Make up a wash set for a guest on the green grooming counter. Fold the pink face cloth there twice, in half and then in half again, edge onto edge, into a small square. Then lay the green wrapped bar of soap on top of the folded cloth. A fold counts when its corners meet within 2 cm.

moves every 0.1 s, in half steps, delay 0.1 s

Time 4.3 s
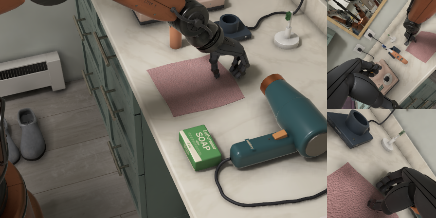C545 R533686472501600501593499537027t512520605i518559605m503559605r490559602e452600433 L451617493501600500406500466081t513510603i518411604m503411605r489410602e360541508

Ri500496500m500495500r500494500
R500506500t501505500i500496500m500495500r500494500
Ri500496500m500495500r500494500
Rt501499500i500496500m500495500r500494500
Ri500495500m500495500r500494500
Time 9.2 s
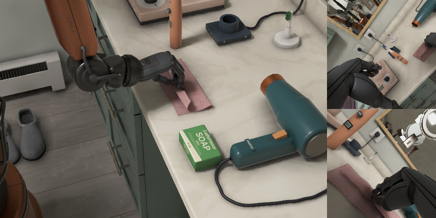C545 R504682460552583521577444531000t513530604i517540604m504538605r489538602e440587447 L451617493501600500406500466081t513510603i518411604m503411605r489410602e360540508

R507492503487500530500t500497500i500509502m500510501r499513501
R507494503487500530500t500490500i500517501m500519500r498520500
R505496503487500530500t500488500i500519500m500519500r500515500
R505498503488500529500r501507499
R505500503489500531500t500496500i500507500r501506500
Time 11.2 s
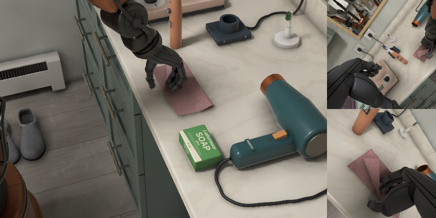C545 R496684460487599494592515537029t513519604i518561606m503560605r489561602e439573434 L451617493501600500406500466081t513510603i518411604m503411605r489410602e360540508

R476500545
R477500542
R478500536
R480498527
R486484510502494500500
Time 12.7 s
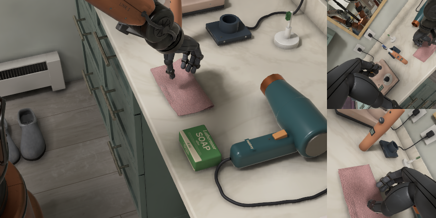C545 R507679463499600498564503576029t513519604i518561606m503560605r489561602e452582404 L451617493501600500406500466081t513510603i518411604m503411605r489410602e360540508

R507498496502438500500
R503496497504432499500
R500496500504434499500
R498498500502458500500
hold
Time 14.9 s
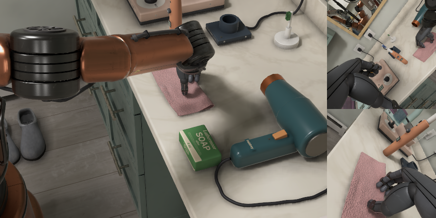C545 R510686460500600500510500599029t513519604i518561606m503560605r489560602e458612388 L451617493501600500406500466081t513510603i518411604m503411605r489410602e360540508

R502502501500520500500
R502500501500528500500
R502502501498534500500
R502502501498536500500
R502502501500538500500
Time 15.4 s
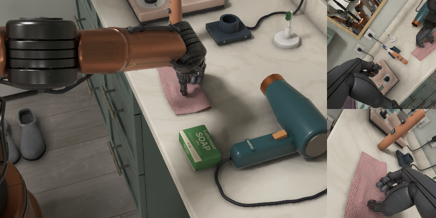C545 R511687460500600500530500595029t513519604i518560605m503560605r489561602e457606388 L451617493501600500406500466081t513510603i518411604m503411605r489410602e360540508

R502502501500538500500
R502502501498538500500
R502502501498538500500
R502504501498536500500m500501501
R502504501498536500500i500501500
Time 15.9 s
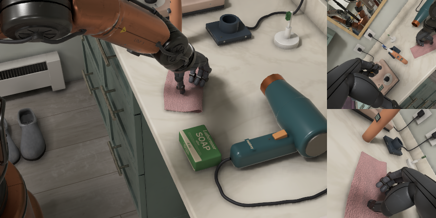C545 R511687461500600500562500579029t512519604i518560605m503560605r489561602e455592399 L451617493501600500406500466081t513510603i518411604m503411605r489410602e360540508

R502504501498538500500
R502504500498538500500
R502504500498538500500
R502504500498538500500
R502504501498538500500
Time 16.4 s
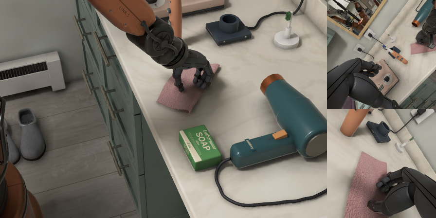C545 R512686461500600500587500549029t512518604i518560605m504560605r489561602e448582426 L451617493501600500406500466081t513510603i518411604m503411605r489410602e360540508

R502504501498538500500i500501500m499502500
R502506501498538500500
R500506502498536500500
R500504502499536502500
R500504502499536502500
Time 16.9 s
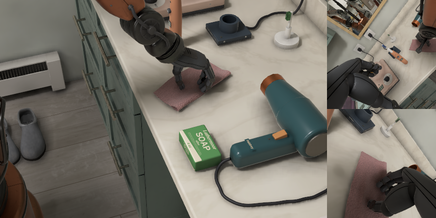C545 R513686461500600500598499520029t512519604i518560605m503560605r489561602e441583442 L451617493501600500406500466081t513510603i518411604m503411605r489410602e360540508

R500504502498526500500m500501501
hold
hold
hold
hold
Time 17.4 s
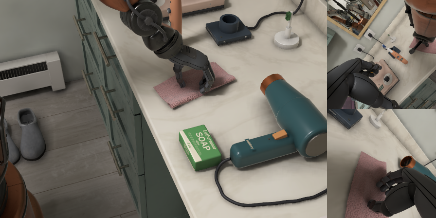C545 R514686462500600500600500501029t512519604i518560605m503561605r489561602e436586452 L451617493501600500406500466081t513510603i518411604m503411605r489410602e360540508

Rm501501500
R498506500500504502500e505502495
R498506500500506502500
hold
R498504500498506500500m500500501e503502497
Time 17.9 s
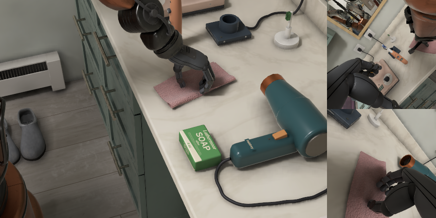C545 R514686462500600500600500498029t512519604i518560605m504561605r489561602e436586452 L451617493501600500406500466081t513510603i518411604m503411605r489410602e360541508

R500504500498510500500
hold
R500500500500500500500
Ri500500501
hold
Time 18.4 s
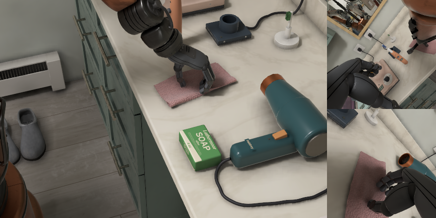C545 R514686462501600500600499494029t512519604i518561605m504560606r489561602e436586452 L451617493501600500406500466081t513510603i518411604m503411605r489410602e360541508

Ri500499500m499500500
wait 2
R500488500
R502470501500498500500
R510464506500490500500
R515470511500478500500
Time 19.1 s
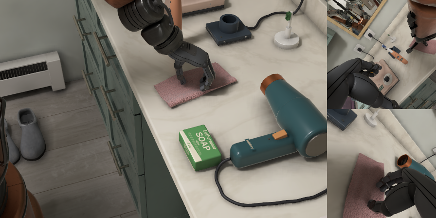C545 R514682462500600500600500496029t512519604i518560605m503560606r489561602e436582448 L451617493501600500406500466081t513510603i518411604m503411605r489410602e360541508

R522478515500470500500
R525488519500466502500
R529494520500466502500
R529500520502468500500
R530502522502468500500
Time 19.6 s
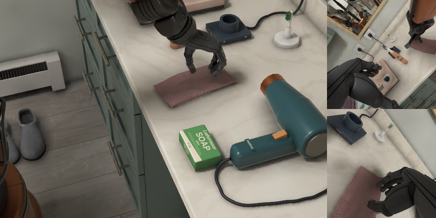C545 R520679466500600499598501522029t512519604i518560605m503560606r489561602e444582435 L451617493501600500406500466081t513510603i518411604m503411605r489410602e360541508

R530502522502468500500
R526500516500472500500
R518500514500478500500
R510498508502486500500
R503500503
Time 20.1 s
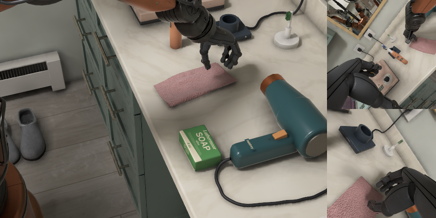C545 R528679471500600499588500547029t512519604i518560605m503560606r489561602e454592420 L451617493501600500406500466081t513510603i518411604m503411605r489410602e360541508

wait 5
R500500498
hold
hold
hold
R500510500
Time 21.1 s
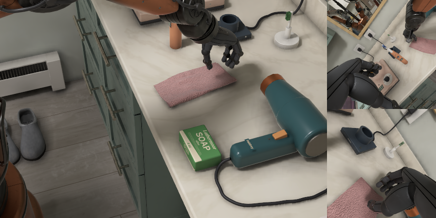C545 R528679471500600500587500549029t512519604i518560605m503560606r489561602e455594418 L451617493501600500406500466081t513510603i518411604m503411605r489410602e360541508

R500528500500502500500
R500536500
R500532500
R500520500
R500512500
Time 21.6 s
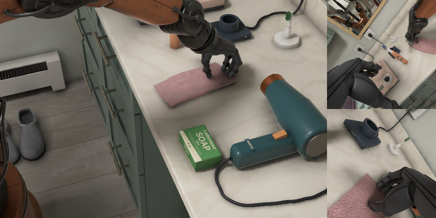C545 R528686471500600500588500548029t512519604i518560605m503560605r489561602e455598420 L451617493501600500406500466081t513510603i518411604m503411605r489410602e360541508

R498512500
Ri500501500m501501500
R498510499499500502500
Ri500502500
Rm500502501
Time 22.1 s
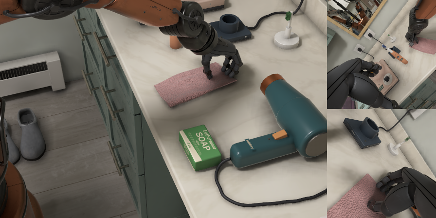C545 R529687472501600500588499548028t512518604i518559605m504559605r489561602e455598421 L451617493501600500406500466081t513510603i518411604m503411605r489410602e360541508

Ri500503501
Ri500502501m500501501r500498500
Rt500504501i500497501m500496501r500494500
Rt500504500i500496500
Rt500505500i500495500m500496500r500494500
Rt500506500i500494500m500495500r500494500
Ri500495500m500495500r500494500
Rt500505500i500494500r500494500
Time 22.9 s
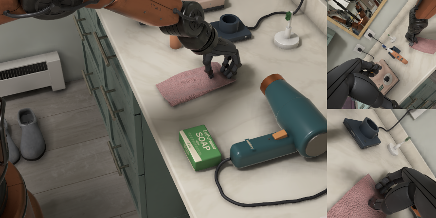C545 R529686472501600501588499548020t512522605i518555605m504555605r489553603e455599421 L451617493501600500406500466081t513510603i518411604m503411605r489410602e360541508

Rt500506500i500494500m500495500r500494500
Rt500506500i500494500m500495500r500494500
Rt500506500i500494500r501494499
Rt500507499i500493499m500495500r501493499
R498510499t500508499i500493499m500495500r500494500
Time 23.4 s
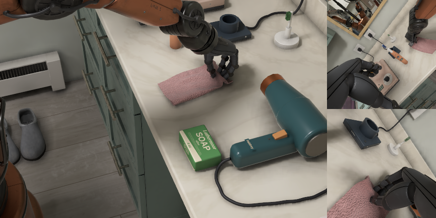C545 R529686472501600500588499548007t512528605i518547606m504548605r489544603e455599421 L451617493501600500406500466081t513510603i518411604m503411605r489410602e360541508

Rt500504499i500497499m500495500r500496500
Rm500494500
R495510497t501510498i499494498m500498499
Rt502517495i499491497m500497498
R497510497t503523492i499488495m500496497
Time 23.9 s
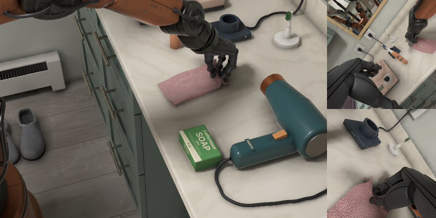C545 R528686472500600500588499548004t511527606i518544606m503543606r490538602e455598421 L451617493501600500406500466081t513510603i518411604m503411605r489410602e360541508

Rt504523491i499489495
hold
hold
hold
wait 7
R498486499500500500500
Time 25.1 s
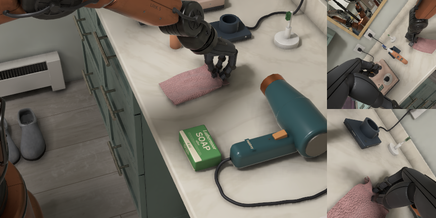C545 R528686472500600500588500548000t511531605i519543606m503544605r490538602e455598421 L451617493501600500406500466081t513510603i518411604m503411605r489410602e360541508

R495474497500500498500
R491472496504500489500t503521492
R481482496509498486500
R480482494510498483500
R476480487512500481500
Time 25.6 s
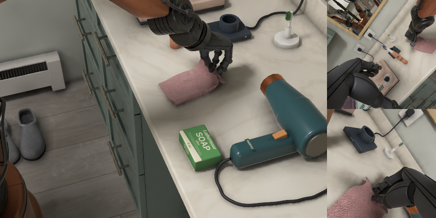C545 R526682471508600505587491549000t511532605i519543606m503545606r490538602e452590425 L451617493501600500406500466081t513510603i518411604m503411605r489410602e360541508

R471472482514500474500
R470474476517500469500
R467482473517502467500
R463494472517502467500m501493497
R461500474517500467500
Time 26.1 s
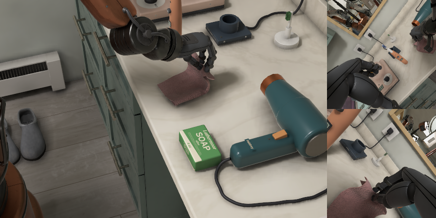C545 R518676466533592519581462545000t511532605i519543606m503545606r490538602e438583447 L451617493500600500406500466081t513510603i518411604m503411605r489410602e360541508

R463506476517500467500e511524504
R466514479517500469500e523534493
R474520484514500474500
R477524489510498481500
R484520494507500488500
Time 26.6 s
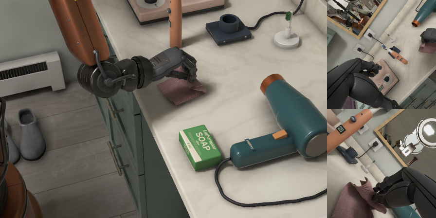C545 R509679461557576531567435538000t511532605i519543606m503546606r490538602e439591450 L451617493500600500406500466081t513510603i518411604m503411605r489410602e360541508

R491518496
R498512499
R500506500
hold
hold
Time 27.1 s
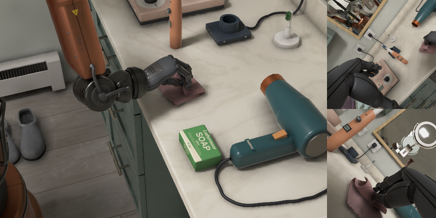C545 R508682460559574533564432536000t511532605i519543606m503546606r490538602e441597450 L451617493501600500406500466081t513510603i518411604m503411605r489410602e360541508

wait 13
R500498500493498512500t503519493i498489496m500494497r500501500
R500498500485496524500t502509496i498498498m500500498r499507501
R500496500484498528500t502496499i499509500m500508499r499513501
R500496500484498528500t501489500i498515500m501510499r500515500
R500492502484498528500t502487500i499515499m501511500
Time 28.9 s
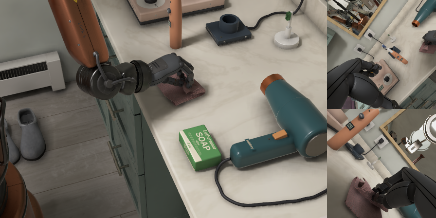C545 R508682460547584527572445542001t511532604i518544606m503548605r489544603e440590449 L451617493501600500406500466081t513510603i518411604m503411605r489410602e360541508

R502488501482498529500t500490500m500506500r501507499
R502484501482496527500t500496500i500504500r500505500e488458482
R503480503484496526500e492460475
R508480506484498528500i500499500e503462460
R514480509484498528500r500501500e513468443
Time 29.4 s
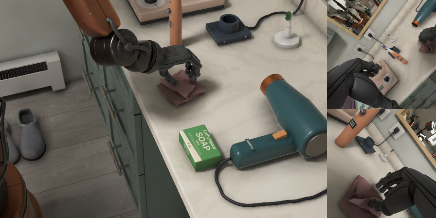C545 R507679460523596514582473551025t513520604i518559606m503558605r489557602e437578444 L451617493501600500406500466081t513510603i518411604m503411605r489410602e360541508

R514486509485498524500
R510494506488498519500
R506500507490498517500
R511490504492500510500
R512484499
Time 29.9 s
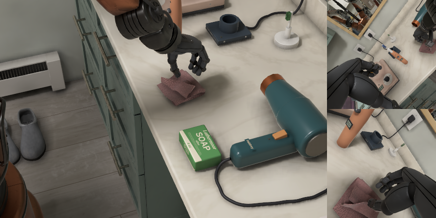C545 R510677462501600501584498554025t513520605i517558605m503558605r489558602e443574426 L451617493501600500406500466081t513510603i518411604m503411605r489410602e360541508

hold
hold
hold
hold
R504504507500498502500t500504500i500497500m500497500r500496500
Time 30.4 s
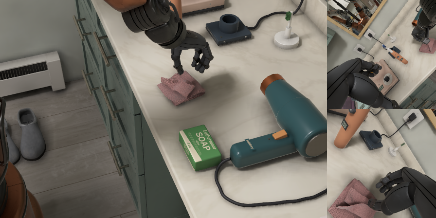C545 R511675462500600500584500554025t513520605i517558605m503558605r489558602e446575419 L451617493501600500406500466081t513510603i518411604m503411605r489410602e360541508

R512508516499498502500t500505500i500495500m500495500r500494500
R521512518499500504500t500505500
R521516520499500504500t500505500i500495500m500495500r500494500
R511526512497500505500t500504500i500495500m500495500r500494500
R499534504497500505500t500505500i500495500m500495500r500494500
